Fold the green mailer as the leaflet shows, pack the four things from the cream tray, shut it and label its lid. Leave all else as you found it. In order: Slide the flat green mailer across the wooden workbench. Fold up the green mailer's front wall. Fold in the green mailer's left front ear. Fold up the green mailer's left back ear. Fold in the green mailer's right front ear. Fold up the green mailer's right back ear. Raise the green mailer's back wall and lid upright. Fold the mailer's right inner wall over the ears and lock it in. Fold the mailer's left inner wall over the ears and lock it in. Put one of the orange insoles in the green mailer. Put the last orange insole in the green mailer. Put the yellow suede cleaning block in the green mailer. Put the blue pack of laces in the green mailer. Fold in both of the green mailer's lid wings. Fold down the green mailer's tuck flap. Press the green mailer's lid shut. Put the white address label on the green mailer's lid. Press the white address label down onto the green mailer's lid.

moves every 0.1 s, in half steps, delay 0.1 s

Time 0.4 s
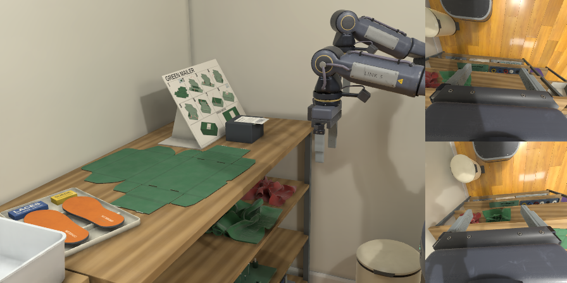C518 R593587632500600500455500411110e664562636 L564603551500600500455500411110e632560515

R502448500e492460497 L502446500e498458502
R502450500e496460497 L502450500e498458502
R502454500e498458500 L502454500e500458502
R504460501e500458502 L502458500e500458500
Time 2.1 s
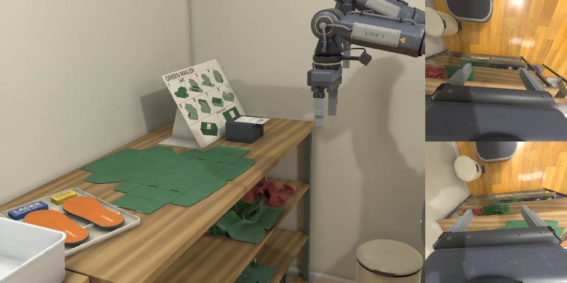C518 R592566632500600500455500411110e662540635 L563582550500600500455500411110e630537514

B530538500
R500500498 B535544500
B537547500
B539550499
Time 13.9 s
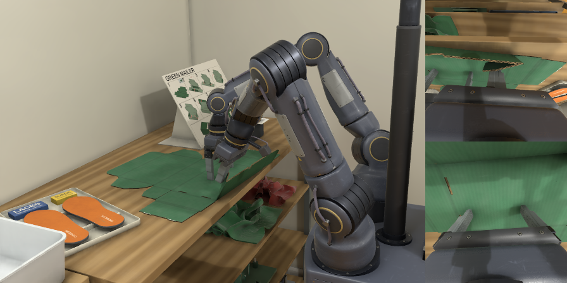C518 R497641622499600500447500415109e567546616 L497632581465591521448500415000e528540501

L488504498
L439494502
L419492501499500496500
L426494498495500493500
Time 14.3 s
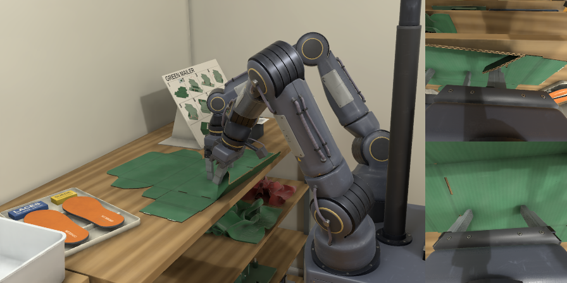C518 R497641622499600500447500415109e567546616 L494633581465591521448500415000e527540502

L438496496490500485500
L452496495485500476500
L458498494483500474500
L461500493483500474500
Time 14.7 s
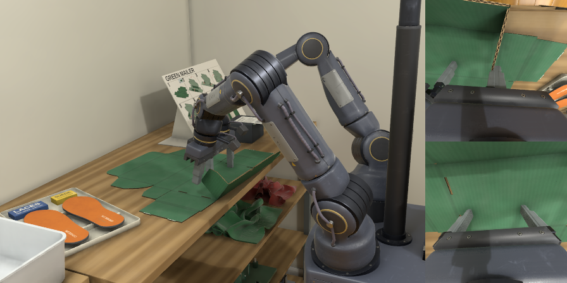C518 R497641622499600500447500415109e567546616 L478632580479597513448500415000e518545505

L459500492483500474500
L457500492483500474500
L441504490490500483500
L427508486497500494500
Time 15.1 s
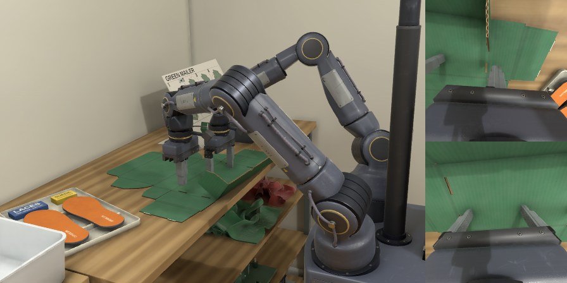C518 R497641622499600500447500415109e567546616 L468632579499600501447500415000e508553512

L416510482
L417512487
L427526488
L447536491
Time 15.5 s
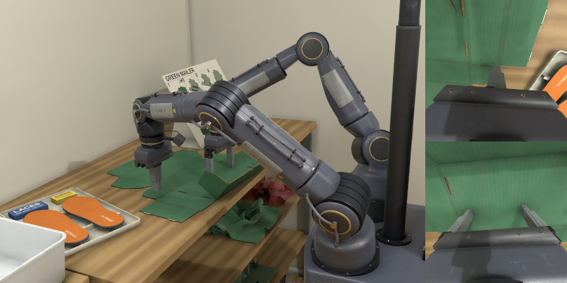C518 R497641622499600500447500415109e567546616 L450635575501600500447501415000e500562516

L469526494500500502500
L490508499
hold
hold
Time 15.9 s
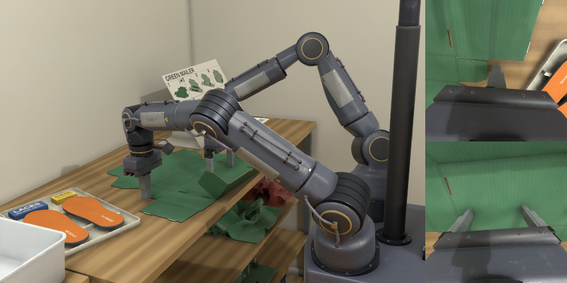C518 R497641622499600500447500415109e567546616 L444639574501600500447500415000e496567517

L501504504
L499510508
L497514510
L499512510
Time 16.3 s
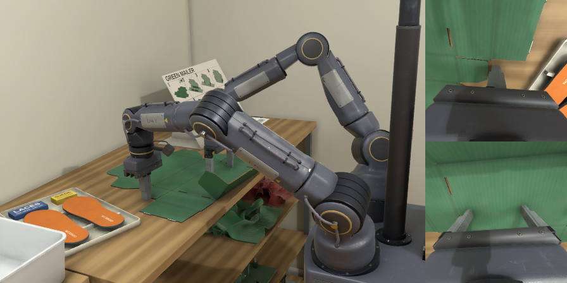C518 R497641622499600500447500415109e567546616 L444641575500600500447500415000e496567518

L504506513
L508500513
L509494511
L505486505
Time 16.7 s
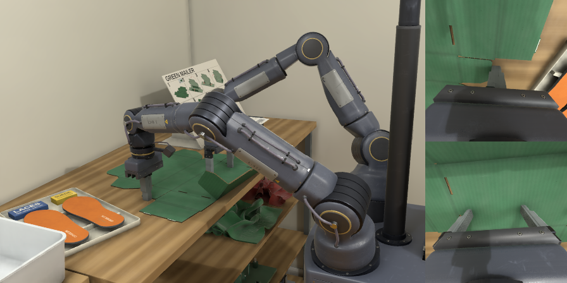C518 R497641622499600500447500415109e567546616 L445642578500600500447500415000e495568520

L505476505
L507466507e502498500
L512456514
L517450523
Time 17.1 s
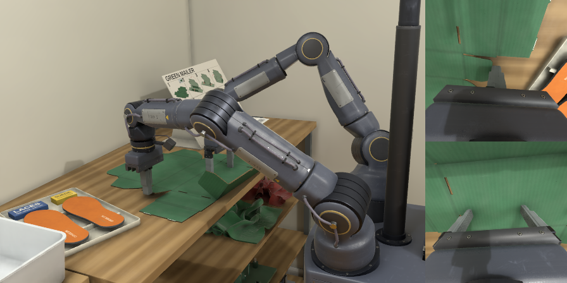C518 R497641622499600500447500415109e567546616 L445637579500600500447500415000e496568520

L527450538
L535458551
L544480565
L547504569
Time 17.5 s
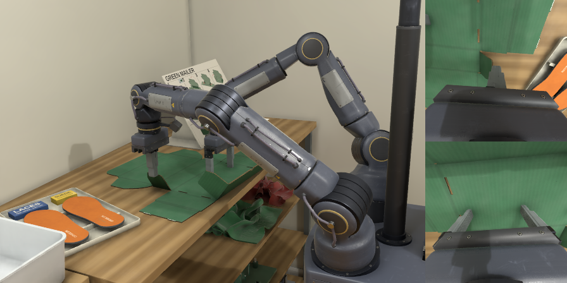C518 R497641622499600500447500415109e567546616 L450626587500600500448500415000e499565525

L544518565
L538526560
L532538549
L523546535
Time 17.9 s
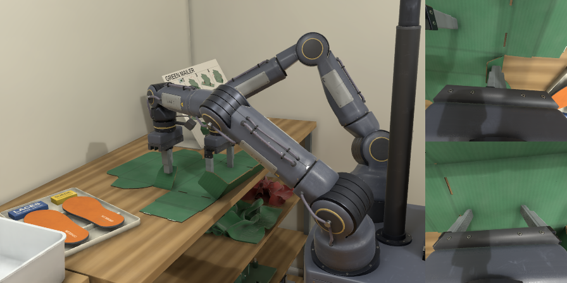C518 R497641622499600500447500415109e567546616 L459631600500600500447500415000e501567534

L515546520
L509540511
L505524505
L502504500
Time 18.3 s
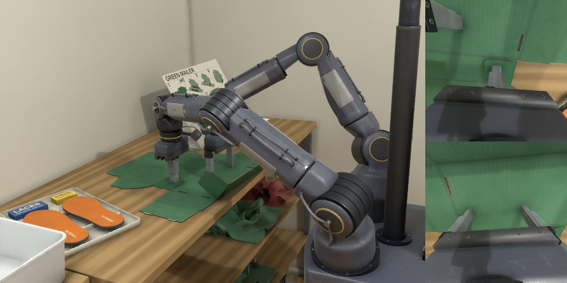C518 R497641622499600500447500415109e567546616 L462640605500600500447500415000e501570538

L501476494
R508514499498498498479 L500444486
R510476501 L505422478
R517434508500498498460 L517428476500500500539e512470473
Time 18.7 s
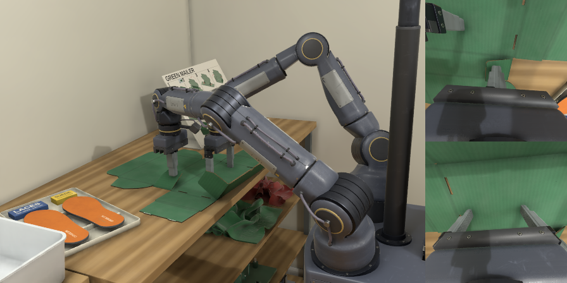C518 R498641622500600500447500415110e567547616 L461632603500600500447500415000e502568536

R532408520500500500460 L547460482e514466470
R554418532500500500460 L574500492500502500540e518464472
R572432536500500500460 L586528504500502502540e519470482
R585444530500500500460 L585542510500502502540
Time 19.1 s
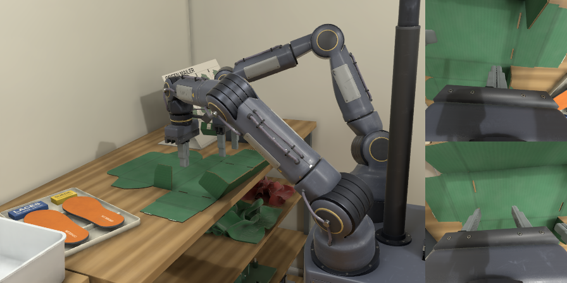C518 R506624627500600500447500415069e578541617 L473627600500600500447500415007e506560530

R595464517500500498460 L570552507500502500540
R602482506500500498460 L552558505500500500540
R603494498500500500470 L528554502500500500540
R604502494500500500475 L510544499500500500540
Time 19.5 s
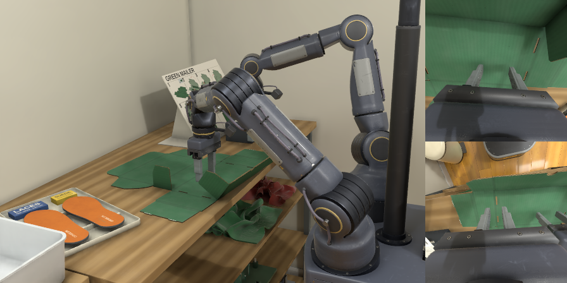C518 R527617630500600500447500415018e599536619 L487638602499600500446499416065e508557529

R596512491502500502500 L500530498500500498538
R580524491505500507500 L500524498
R547532494510500515500
R521532495515500522500 L499524496
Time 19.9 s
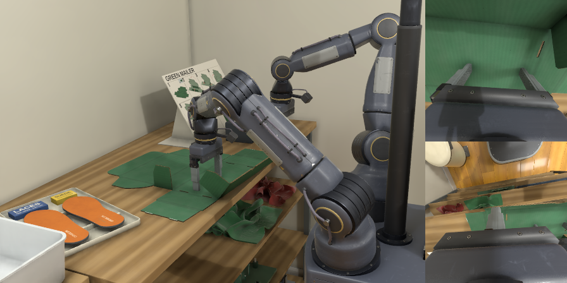C518 R546621629495600503447500415000e620537620 L487641602499600500446500416109e507559530

R505520497512500516500
hold
hold
hold
hold
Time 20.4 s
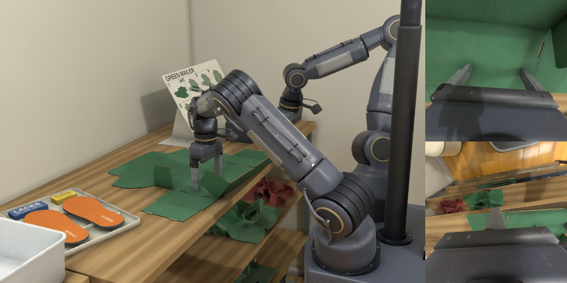C518 R547624629486599510447501415000e628538620 L487641602499600500446500416109e507559530

hold
hold
R498500500 L499524496
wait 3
R496520497508502513500
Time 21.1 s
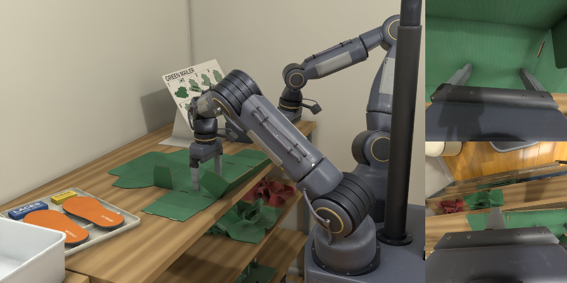C518 R547625629486599509447501415000e628538620 L487641602499600500446500416109e507559530

R494542497517502526500
R495550495520502533500
R495548495520502533500
R493542495518500529500
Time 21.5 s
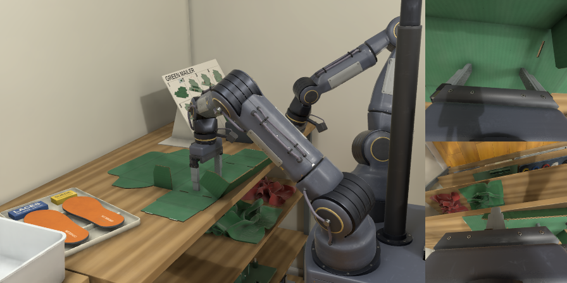C518 R546632628471594519446501416000e631539620 L487641602499600500446500416109e507559530

R494540497517500526500
R489520509511500520500
R479486537
R460462553502500502500
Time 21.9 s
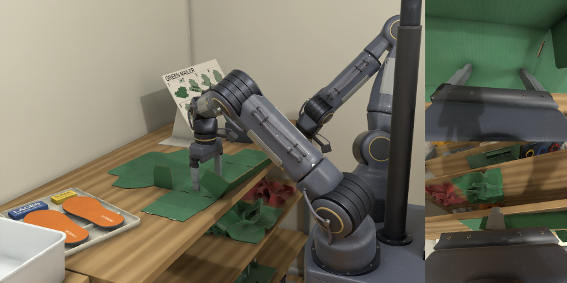C518 R544640629454584530446500416000e629538619 L487641602499600500446500416109e507559530

R442452541
R432456511
R426464480
R434478453
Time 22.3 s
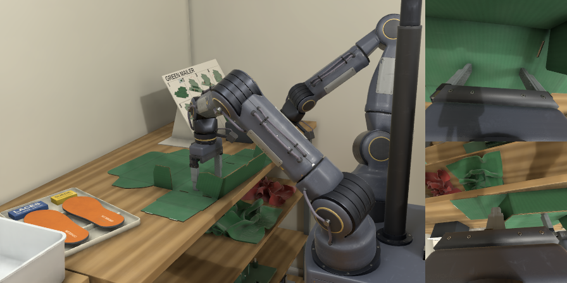C518 R531630636454583530446500416000e624537620 L487641602499600500446500416109e507559530

R448494434
R470506427
R493518436
R509522451
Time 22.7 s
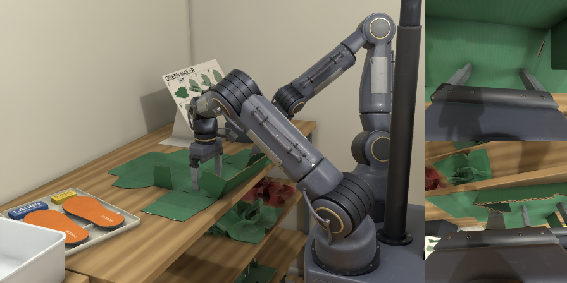C518 R522629622453583531446500416000e612536619 L487641602499600500446500416109e507559530

R517522462
R505516495
R478502541
R460492569498500498500
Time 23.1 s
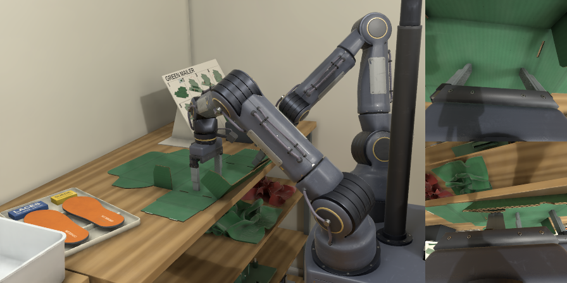C518 R523633618453583530446500416000e609536618 L487641602499600500446500416109e507559530

R459492575497500495500
R469494564493500489500
R482494546489500480500
R487496533483500474500
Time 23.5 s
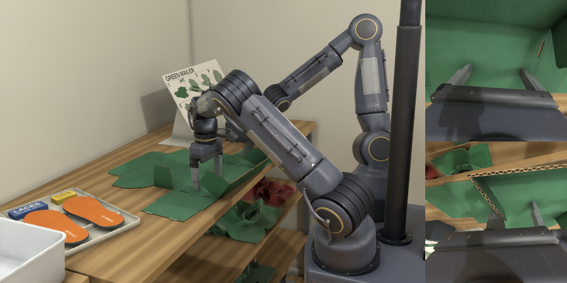C518 R515632633459587527445500416000e605536621 L487641602499600500446500416109e507559530

R490498531482500469500
R490500529480500469500
R492500529480500471500
R492500529482500471500
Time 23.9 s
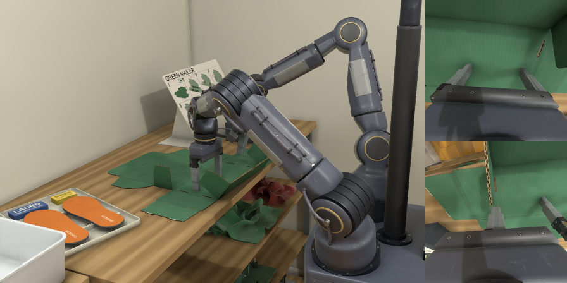C518 R513631640480597513445500416000e596539625 L487641602499600500446500416109e507559530

R492502531482500471500
R488504541485500476500
R484506560490500485500
R480508576
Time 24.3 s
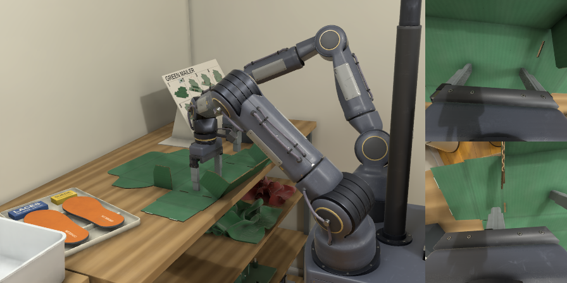C518 R511632649499600501446500416000e584544630 L487641602500600500446500416109e507559530

R476508584
R477518580500500500500
R481534568
R487534549
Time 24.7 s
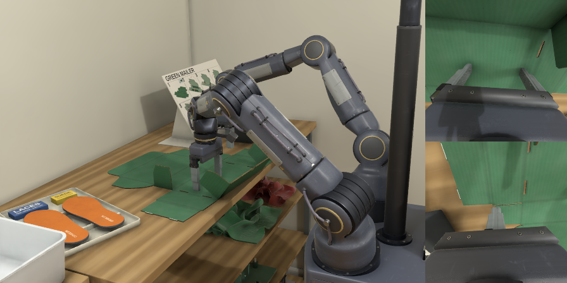C518 R506635664500600499446500416000e575552637 L487641602500600500446500416109e507559530

R495516520
hold
hold
hold
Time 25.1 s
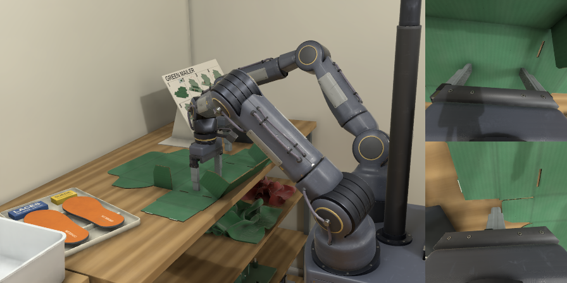C518 R505639671500600499446499416000e572556640 L487641602500600500446500416109e507559530

hold
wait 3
R502512498
R502522498
R497516494
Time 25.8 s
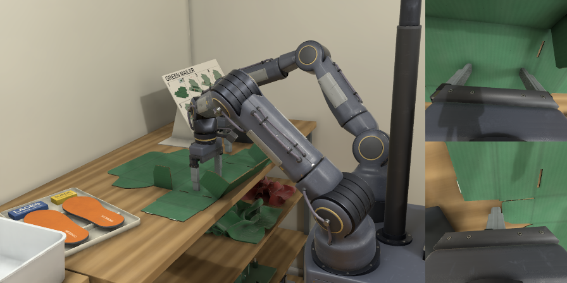C518 R505641670500600499446500416000e572556640 L487641602500600500446500416109e507559530

R492502487
R492494487
R497486494
R497474494
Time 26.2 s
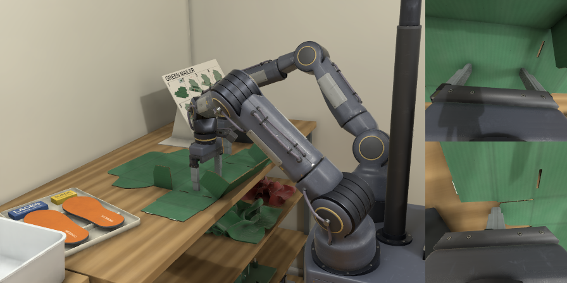C518 R504642669500600500445500416000e571556640 L487641602500600500446500416109e507559530

R495466489
R490458483
R483452474
R473450458
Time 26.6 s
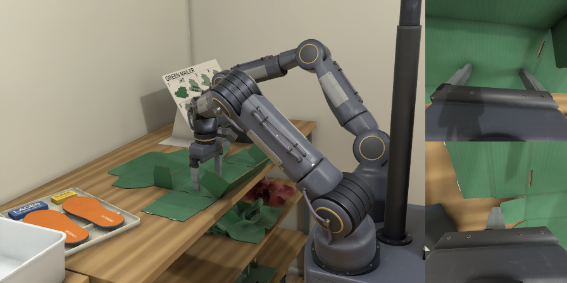C518 R503634668501600500445501416000e572555638 L487641602500600500446500416109e507559530

R467458447
R459480434
R455504429
R459516434
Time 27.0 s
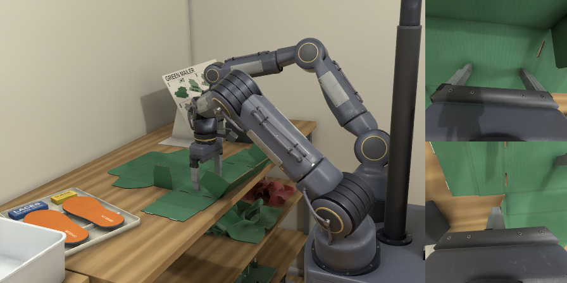C518 R497627658501600500446500416000e569553634 L487641602500600500446500416109e507559530

R464524441
R470538452
R477546463
R487544476
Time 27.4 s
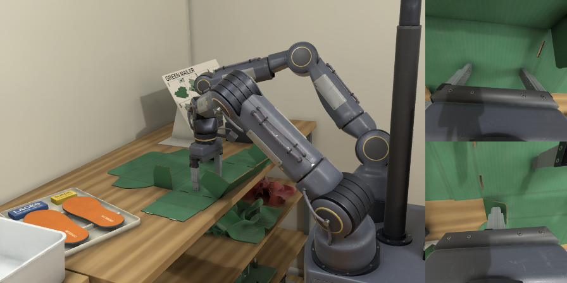C518 R489633645500600500446500416000e563555630 L487641602500600500446500416109e507559530

R494540487
R499524494
R500506498500494500524
R502488502504470501500
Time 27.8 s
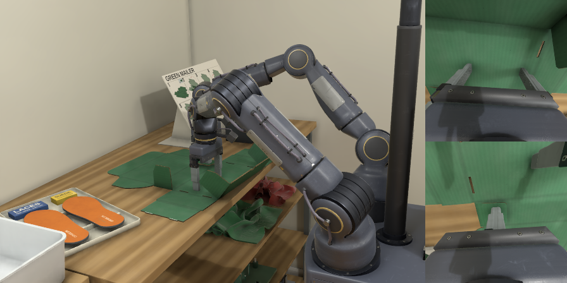C518 R487640642500600500446500416000e560557629 L487641602499600500446500416109e507559530

R503468506506444501540
R505450511508432503540
R505448511508430503540
R504450513508430503540
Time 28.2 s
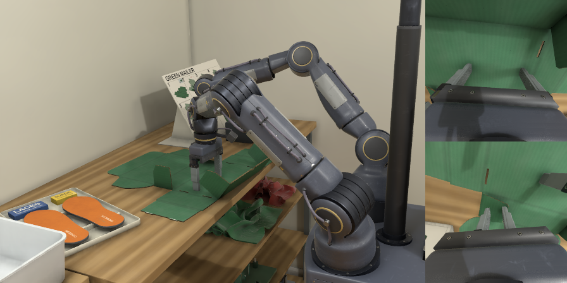C518 R487632644498600504485504401033e563555630 L487641602500600500446500416109e507559530

R504452517508432503540
R505452519508430501526
R505458521508430501519
R504474527506432503500
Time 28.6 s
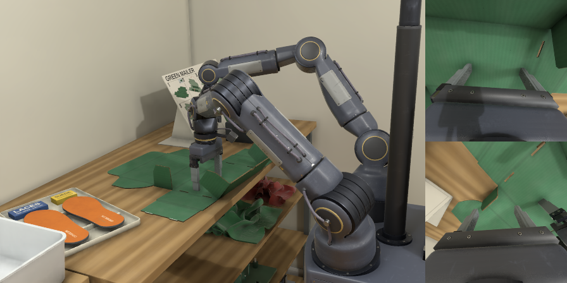C518 R488622648493599507537509407087e569553632 L487641602500600500446500416109e507559530

R506488527506434503500
R504498517504460501500
hold
hold
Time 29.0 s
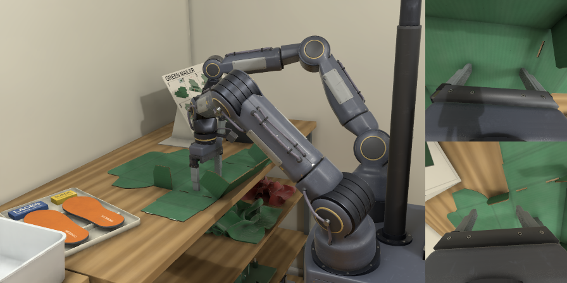C518 R489620652489599507568513428088e572553635 L487641602500600500446500416109e507559530

hold
R502526498502500500500
R502554498502500502500
R502566498
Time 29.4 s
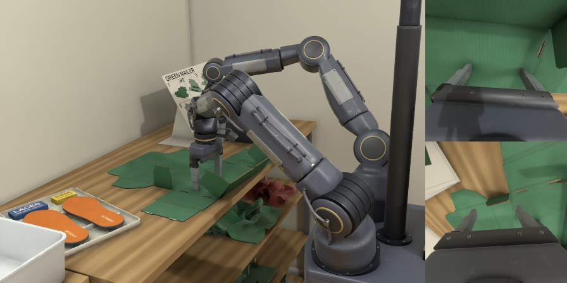C518 R489624652489599508568513428088e572553636 L487641602500600500446500416109e507559530

R502560498
R505552497
R507536495
R509508493
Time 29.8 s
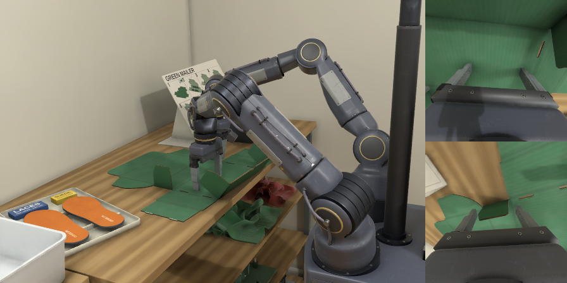C518 R489635652488599508568514428088e571555637 L487641602500600500446500416109e507559530

R511480491
R514468490
R518468488
R527464481
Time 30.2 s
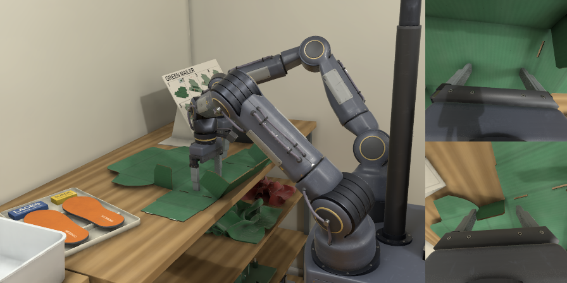C518 R492633650488599508568514428089e573553637 L487641602500600500446500416109e507559530

R535462477
R545466470
R551476467
R553488465
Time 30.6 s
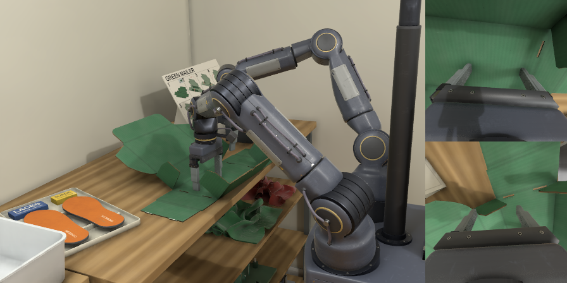C518 R499625646487599508568515428089e581547634 L487641602500600500446500416109e507559530

R555498463
R555512463
R551522467
R535520479
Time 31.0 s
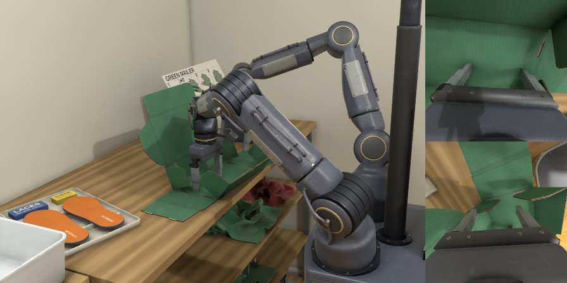C518 R510624639486599509568516428089e591542631 L487641602499600500446500416109e507559530

hold
hold
hold
R506512497
